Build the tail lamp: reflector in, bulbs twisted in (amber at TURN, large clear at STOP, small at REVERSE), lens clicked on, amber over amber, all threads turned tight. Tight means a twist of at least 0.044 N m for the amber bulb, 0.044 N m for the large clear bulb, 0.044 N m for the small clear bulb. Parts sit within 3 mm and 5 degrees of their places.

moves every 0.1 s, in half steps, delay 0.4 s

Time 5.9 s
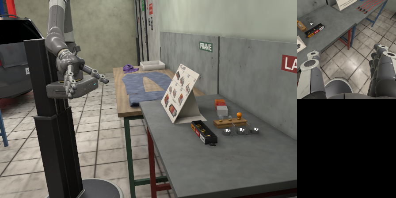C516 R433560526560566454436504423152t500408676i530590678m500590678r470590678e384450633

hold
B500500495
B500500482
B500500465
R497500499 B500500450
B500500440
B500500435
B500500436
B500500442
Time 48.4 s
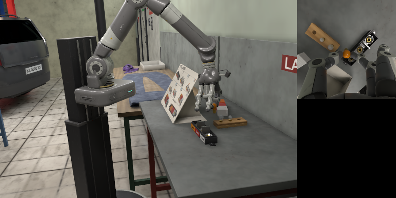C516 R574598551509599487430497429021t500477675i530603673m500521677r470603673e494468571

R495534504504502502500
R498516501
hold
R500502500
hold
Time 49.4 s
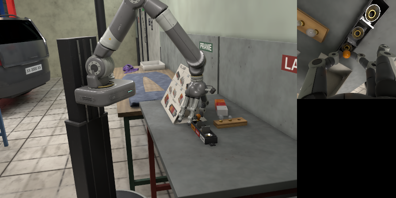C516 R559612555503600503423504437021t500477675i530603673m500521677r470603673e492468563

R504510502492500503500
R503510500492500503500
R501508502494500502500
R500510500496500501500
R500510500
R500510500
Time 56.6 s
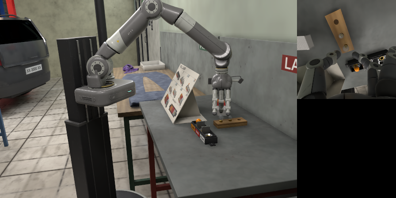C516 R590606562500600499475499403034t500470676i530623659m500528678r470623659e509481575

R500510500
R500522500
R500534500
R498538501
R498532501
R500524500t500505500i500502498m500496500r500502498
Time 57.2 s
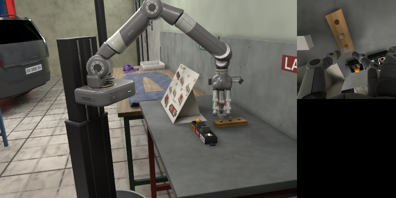C516 R590608562500600499475499403034t500470676i530623659m500528678r470623659e510482575

R500516500m500495500
R500508500t500505500m500495500
Rt500505500m500495500
Rt500505500m500495500
Rt500502500m500499500
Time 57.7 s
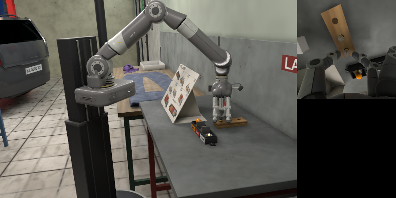C516 R590616562500600499475499403031t500472676i530622659m500526678r470622659e513486575

Rt500503499i500502498m500494498r500502498
Rt500506497i500498501m500488495r500498501
Rt500509496i500494505m500484494r500494505
R500498500i500492506r500492506
R500486500t500510496i500494505r500494505
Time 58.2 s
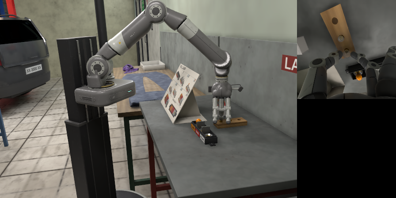C516 R590617562500600499475499403023t500476676i530622660m500523679r470622660e513486575

R499470498502496499500t500510497i500495503r500495503
R498460497500484497500i500498501r500498501
R494458495501470494500i500498501r500498501
R492456493501460492500i500494503r500494503
R488454491500452490500
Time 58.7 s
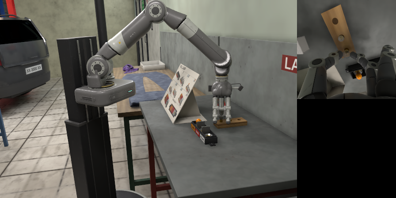C516 R590615562500600500476500403020t500477675i530610669m500521677r470610669e513486575

R487454490499450488500i500494504r500494504
R487456490497450490500i500493503r500493503
R486458488496450488500
R482460486496450488500i500498501r500498501
R477464483494452489500i500496501r500496501
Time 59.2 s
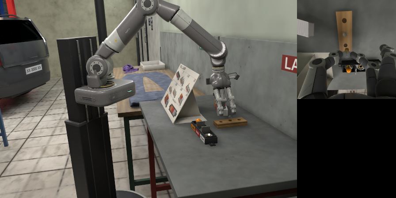C516 R588603561508600501510500401020t500477676i530604672m500521677r470604672e505477571

R474470480491452489500
R474476480491450489500
R473480478491450489500
R470486475490452490500
R470492475489452493500
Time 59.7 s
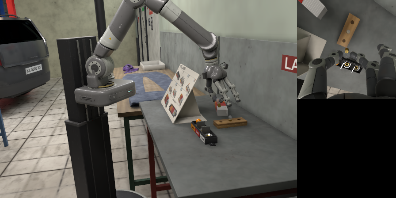C516 R583592557519598502555491417020t500477676i530597675m500521677r470597675e492468566

R472498476488450497500
R472502476486450501500
R473508478488450507500
R474512477487452510500
R476518476487452513500
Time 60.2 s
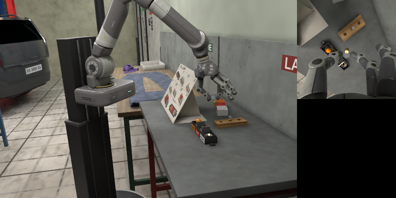C516 R576588550526596503585478453020t500477676i530594676m500521677r470594676e480462560

R476522478488452517500e513514475
R477526480489452516500
R480532480491452515500
R482536484492452516500
R486540488494452518500
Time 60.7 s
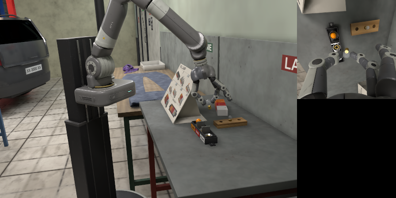C516 R568591544518598502598482501020t500477676i530594676m500521677r470594676e478462555

R491544492495452516500
R494544492497454515500
R496546495497470510500
R499544498498486504500
R497530500
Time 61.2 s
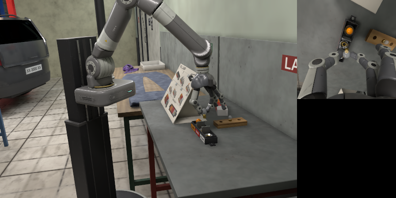C516 R563601539502600499588498547020t500477676i530594676m500521677r470594676e485468548

R498514501
hold
hold
hold
R499502498
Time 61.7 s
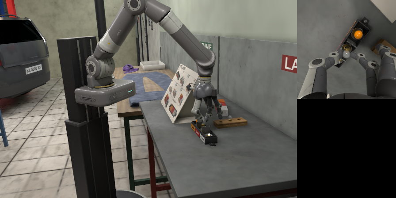C516 R562611538496600497577505563020t500477676i530594676m500521677r470594676e492475544

R499506498
R499510498
R498512501
R498512501
R499510498
R499508498
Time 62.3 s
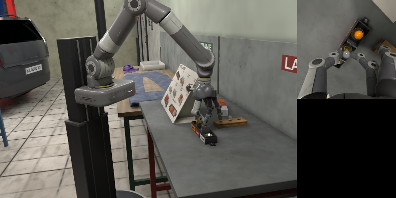C516 R562613538496600497578505563020t500477676i530594676m500521677r470594676e493475544

R500510500
R500510500
R498510501
R498508501
hold
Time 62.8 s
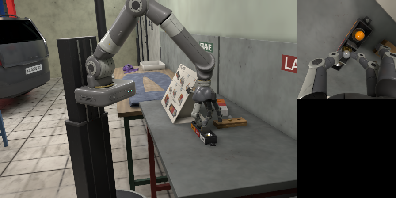C516 R562616538496600497578505563020t500477676i530594676m500520677r470594676e494477544

hold
hold
Rt500505498m500493498
R500498500t500501500m500499500
Rt500498500m500501500
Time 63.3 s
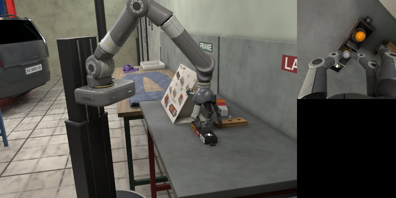C516 R562618538496600497578505563020t500477676i530594676m500520677r470594676e495478543

R500498500t500499500
Rt500499500m500501500
Rt500503499i500530481m500497499r500530481
R499504498t500508498i500526485m500489497r500526485
R499506498t500513496i500514492m500482494r500514492
R500506500t500514495i500493505m500480492r500493505
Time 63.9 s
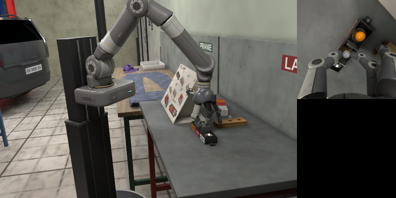C516 R562617539496600497578505563024t500475676i530594676m500522678r470594676e495477543

Ri500492506m500479492r500492506
R500504500500506500500i500492505r500492505
R500504500502514499500i500492505r500492505
R498504501502526499500i500492505r500492505
R500504500500536500500i500492505r500492505
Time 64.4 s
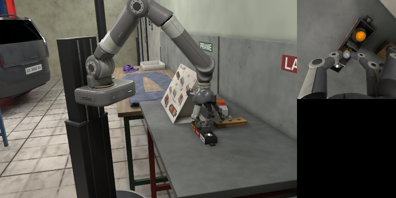C516 R562618538496600497578505563020t500478675i530614665m500521678r470614665e496478543

R500504500500542500500i500493504r500492504
R500504500502544499500
R500504500502546499500
R500504500500546500500i500498501r500497501
R500504500499546498500
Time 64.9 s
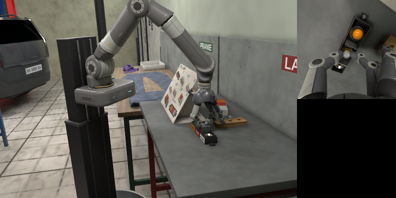C516 R562618538496600498588505548019t500478675i530602673m500521678r470602673e496478545

R500504500500546497500
R500504500502546499500
R500504500500544500500t500510497m500482493
R499504498500538500500t500510497m500481493r500501499
R499504498499534498500
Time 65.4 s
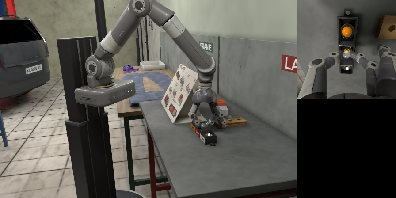C516 R562618538495600499600505507020t500478675i530597676m500521678r470595676e498477548

R499504498499528498500t500511496m500480492r500501500
R499504498500520500500
R498504497500512500500
R498504497
hold
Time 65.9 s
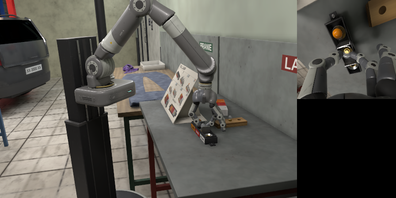C516 R562618538495600501595505470019t500479675i530597676m500521678r470595676e498477550

hold
R498502497t500505498m500489496
R498500497t500501500m500499500
R498496497t500498500m500501500
R498492497t500497500m500503500
R498480497t500497500m500503500
R502466499500500497500t500499500m500499500
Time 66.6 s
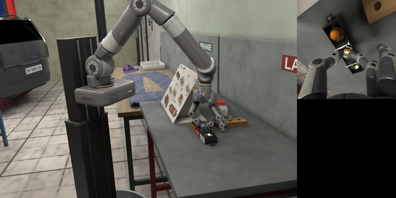C516 R562618539496600502593505462019t500479675i530597676m500521678r470596676e499477551

R509450498504490489500t500499500i500508496m500500499r500508496
R518438496508478481500t500499501i500516491m500499500r500517491
R531438494512470473500t500498501i500516490m500501500r500519489
R546446497513468467500i500513491r500516489
R562464502510466464500i500510492r500510492
